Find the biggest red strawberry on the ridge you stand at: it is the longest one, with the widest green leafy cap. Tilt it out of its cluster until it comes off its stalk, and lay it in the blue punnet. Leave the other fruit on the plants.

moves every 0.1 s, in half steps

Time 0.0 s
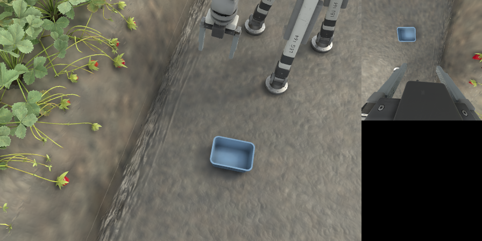C561 R533726435500600500405500530080e557594481

hold
Re508498489
Re522492474
Re534488460
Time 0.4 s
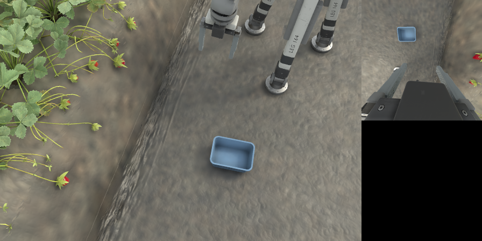C561 R533726435500600500405500530080e559594479

Re538490456
Re540492455
Re538496458
Re540498457
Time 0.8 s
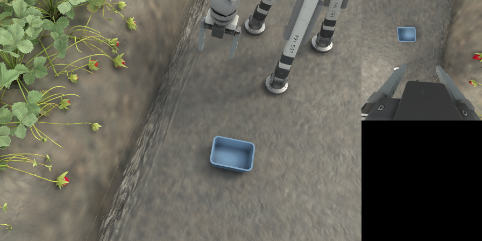C561 R533726435500600500405500530080e566592471

Re538500460
Re540502459
R498502500500500500474e539504462
R486510504497506507500e526508472
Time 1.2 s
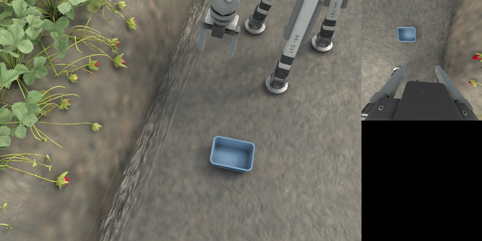C561 R533726435500600500405500530069e573592464

R471520509494512515500
R454532515492518526500
R444538519490522530500
R438540520489524532500
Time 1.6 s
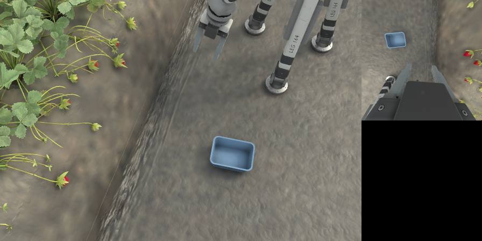C561 R524732437484599495410487541054e574595461

R438540520489524532500
R438538520489522532500
R437538522489522534500
R437538522489524534500
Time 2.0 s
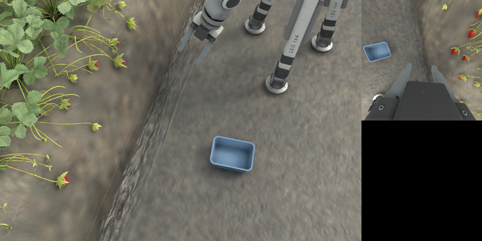C561 R513739441463593492421473555054e572602459

R438538520489524532500
R438538520489524532500
R439536522489524532500
R439536522489524534500
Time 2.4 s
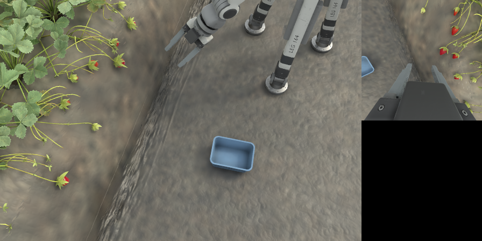C561 R501746445444582493438463569054e571614455

R441536521489524532500
R439536522489524534500
R438534520489522532500
R439534522489522532500
